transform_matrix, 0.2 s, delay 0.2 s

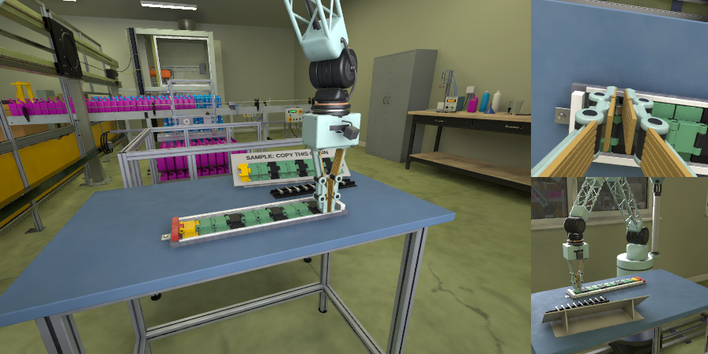R 394 -649 40, 0 0 -100, 0 100 0, 9. Camera -152 -304 324, 91 -29 -31, -31 -95 -3
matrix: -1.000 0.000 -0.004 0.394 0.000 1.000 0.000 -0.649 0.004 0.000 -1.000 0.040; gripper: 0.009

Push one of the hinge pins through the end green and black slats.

matrix: -1.000 0.000 0.001 0.398 0.000 1.000 -0.005 -0.650 -0.001 -0.005 -1.000 0.040; gripper: 0.023
